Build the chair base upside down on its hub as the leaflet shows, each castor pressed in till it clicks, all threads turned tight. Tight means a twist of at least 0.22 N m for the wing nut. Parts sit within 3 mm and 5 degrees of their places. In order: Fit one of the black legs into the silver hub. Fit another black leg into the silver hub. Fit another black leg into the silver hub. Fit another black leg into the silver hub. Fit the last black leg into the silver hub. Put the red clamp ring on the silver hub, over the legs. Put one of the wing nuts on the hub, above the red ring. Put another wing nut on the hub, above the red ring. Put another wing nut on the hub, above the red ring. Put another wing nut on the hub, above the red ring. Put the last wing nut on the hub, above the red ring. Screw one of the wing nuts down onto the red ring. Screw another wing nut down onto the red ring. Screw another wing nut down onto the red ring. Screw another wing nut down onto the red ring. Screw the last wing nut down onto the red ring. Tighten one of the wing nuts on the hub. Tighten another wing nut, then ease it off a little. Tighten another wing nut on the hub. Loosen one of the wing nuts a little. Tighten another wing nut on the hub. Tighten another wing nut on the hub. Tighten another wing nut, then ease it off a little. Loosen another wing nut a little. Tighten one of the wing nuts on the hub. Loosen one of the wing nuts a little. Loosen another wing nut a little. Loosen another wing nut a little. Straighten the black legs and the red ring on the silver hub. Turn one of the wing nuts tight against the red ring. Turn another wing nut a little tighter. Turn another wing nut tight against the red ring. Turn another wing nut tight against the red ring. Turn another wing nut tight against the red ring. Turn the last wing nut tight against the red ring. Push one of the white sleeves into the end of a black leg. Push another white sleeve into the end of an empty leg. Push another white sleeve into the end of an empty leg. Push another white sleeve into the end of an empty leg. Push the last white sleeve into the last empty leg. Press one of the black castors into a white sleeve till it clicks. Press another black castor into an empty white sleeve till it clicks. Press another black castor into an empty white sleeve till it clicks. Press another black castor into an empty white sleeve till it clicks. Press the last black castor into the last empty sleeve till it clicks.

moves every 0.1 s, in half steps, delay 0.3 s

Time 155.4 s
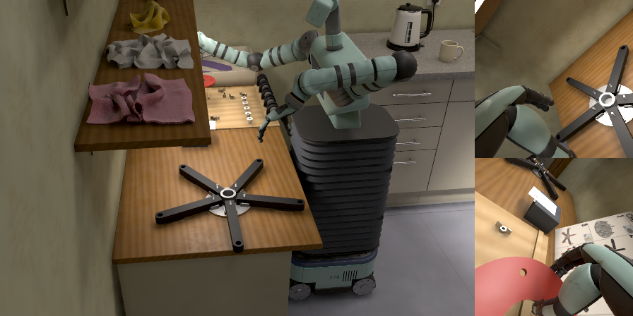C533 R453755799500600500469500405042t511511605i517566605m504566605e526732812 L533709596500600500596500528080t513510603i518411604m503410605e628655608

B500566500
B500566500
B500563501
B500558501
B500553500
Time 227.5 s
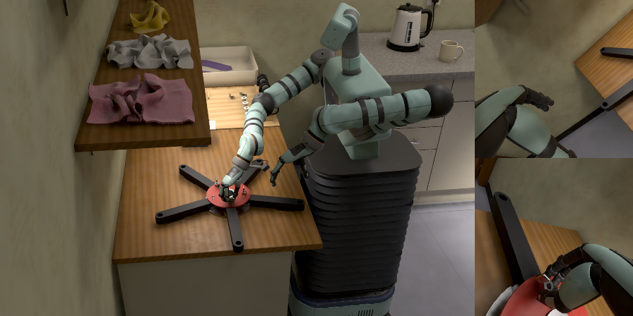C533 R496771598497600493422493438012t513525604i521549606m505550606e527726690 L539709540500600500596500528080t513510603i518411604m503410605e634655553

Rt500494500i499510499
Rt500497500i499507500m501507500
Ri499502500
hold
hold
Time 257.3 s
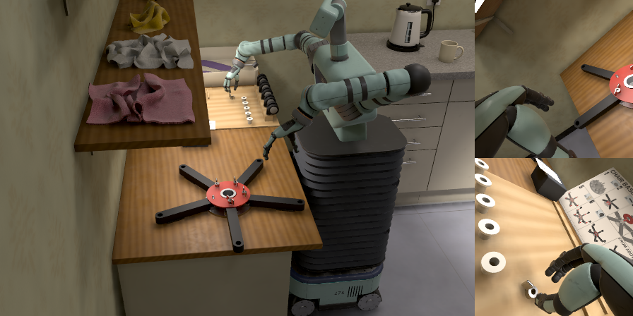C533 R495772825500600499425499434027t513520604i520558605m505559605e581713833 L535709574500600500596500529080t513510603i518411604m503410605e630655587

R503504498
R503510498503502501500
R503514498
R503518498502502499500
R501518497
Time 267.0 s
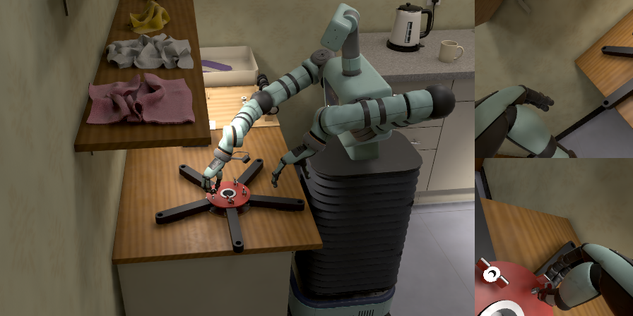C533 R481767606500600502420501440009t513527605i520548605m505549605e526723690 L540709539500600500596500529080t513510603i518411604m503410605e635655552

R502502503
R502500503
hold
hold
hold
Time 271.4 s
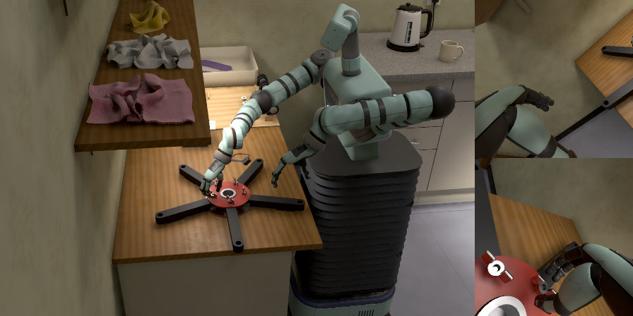C533 R481768606499600505423502437029t513519605i520560605m505560605e525722689 L540709539500600500596500529080t513510603i518411604m503410605e635655552

R488490521490490507500t500482500i500517500m500517500
R479494529485484510500t500483498i500514499m500517499
R474496533482480512500i500509498
R477498533482482512500m500505500
R480498528484486511500
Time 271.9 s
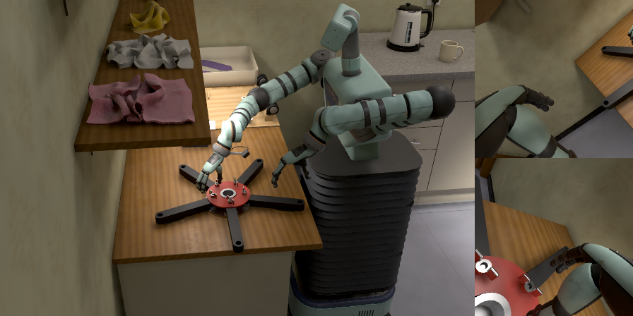C533 R478763609494600499427495432073t512497605i520583606m505581606e523722695 L540709539500600500596500529080t513510603i518411604m503410605e635655552

R488502521488490508500i500501500
R493508512492494503500
R497518507
R499524503500498500500
R501522502
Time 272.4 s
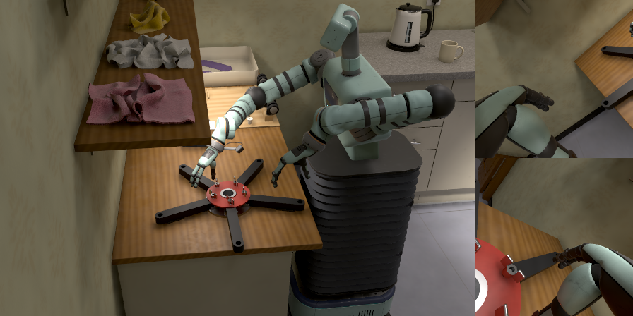C533 R473763615486598484437479425081t512490603i520589604m505589605e521728708 L540709539500600500596500529080t513510603i518411604m503410605e635655552

R502514503
R502506503
hold
hold
hold
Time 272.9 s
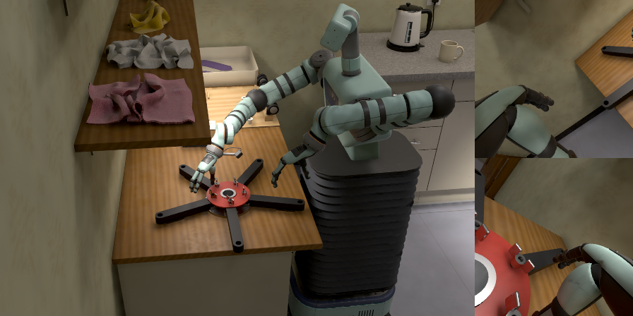C533 R472770615486597483439478424081t512489603i520589604m505589605e522730709 L540709539500600500596500529080t513510603i518411604m503410605e635655552

R513496515
R524496527
R532496522
R541496506
R539498486t502498500
R528498471e505498475
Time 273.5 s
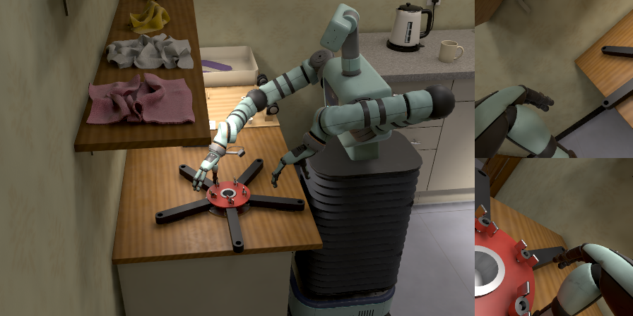C533 R475770619486597483439477424081t511491603i520589604m505589605e522732713 L540709539500600500596500529080t513510603i518411604m503410605e635655552

R511496463t503499500e501490463
R496496462t504500500e501488456
R479498469e501484458
R466496482t503502501
R462496502t501504501
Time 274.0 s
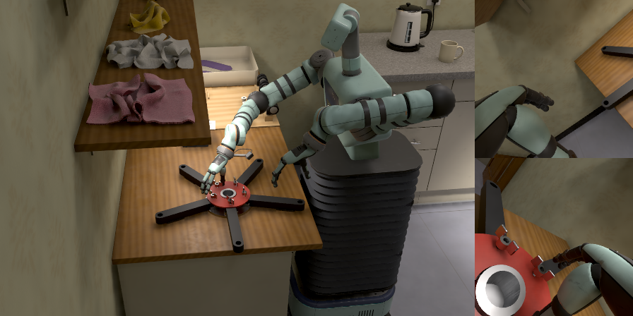C533 R481770612486598483439478424081t512487602i520589604m505589605e523733710 L540709539500600500596500529080t513510603i518411604m503410605e635655552

R464496518
R474496533t497505501
R488498542t495504501
R506498544t494502500
R523500540t494500499
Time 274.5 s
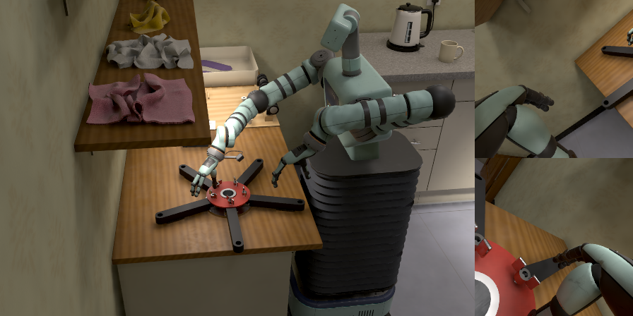C533 R473770610486598483439478424081t518488603i520589604m505589605e522729704 L540709539500600500596500529080t513510603i518411604m503410605e635655552

R537498526t496498499
R543498507
R541498486t500497499
R532498473t502499500
R514498464t503501500
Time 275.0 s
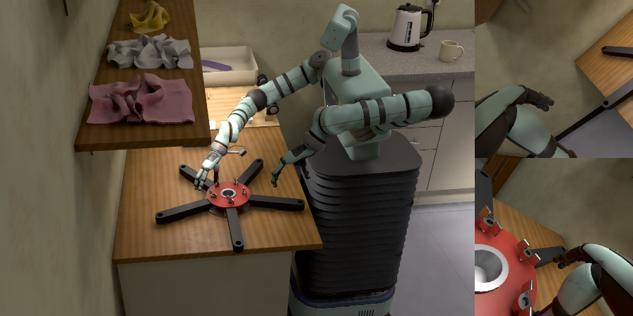C533 R477770619486597483439477424081t510494603i520589604m505589605e522733714 L539709539500600500596500529080t513510603i518411604m503410605e635655552

R497496461t505503501
R480496468t505504501
R466496479t505504501
R463496499
R462496516
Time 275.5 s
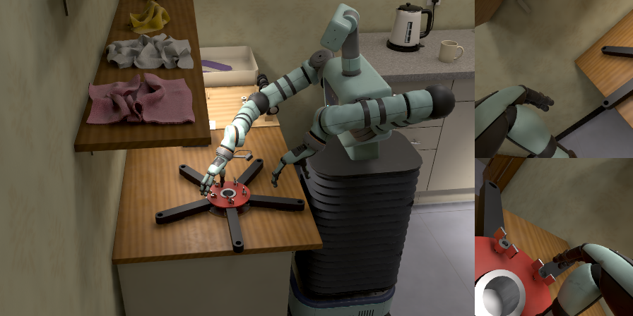C533 R480770611486598483439478424081t511491603i520589604m505589605e523733708 L540709539500600500596500529080t513510603i518411604m503410605e635655552

R471496532
R487496541t497502501e492498534
R506498544t495501500e493506543
R523500540e497514546
R535500527t495498499
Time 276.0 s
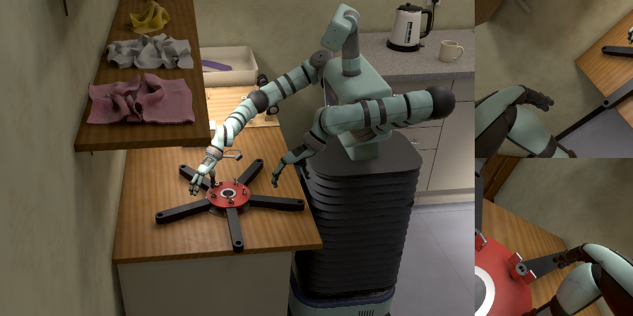C533 R471770613486597483439478424081t518495604i520589604m505589605e522730705 L540709539500600500596500529080t513510603i518411604m503410605e635655552

R541500511t497497499
R542498491
R534498475t501497500
R518498463t503498500
R502496460t506499501
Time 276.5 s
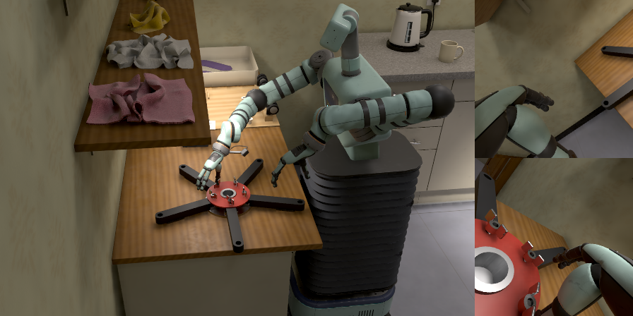C533 R478770619486597483439477424079t510497604i520589604m505589605e522733715 L539709539500600500596500529080t513510603i518411604m503410605e635655552

R483496465t507501501
R469496475t506502500
R462496494
R463496513
R473496531
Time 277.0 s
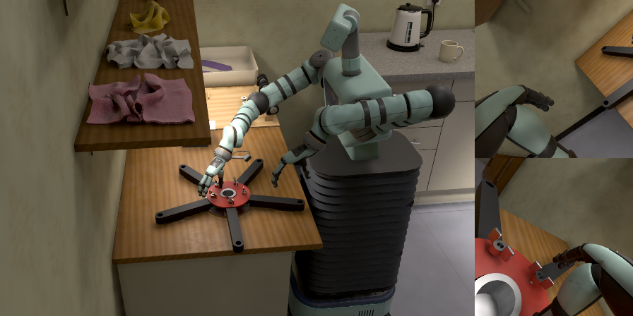C533 R479770609486598483439478424081t514490603i520589604m505589605e523732706 L540709539500600500596500529080t513510603i518411604m503410605e635655552

R485496542t497501500
R503496544t495500500
R520498540t494499500
R534498528t494498500
R542498512
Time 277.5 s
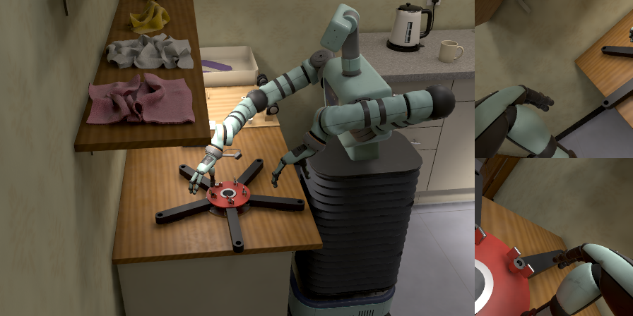C533 R471769615486597483439478424081t518496603i520589604m505589605e522730707 L540709539500600500596500529080t513510603i518411604m503410605e635655552

R542498491
R535498476
R520496465t503499500e503494466
R502496460t505499500e502484457
R485496464t506501501
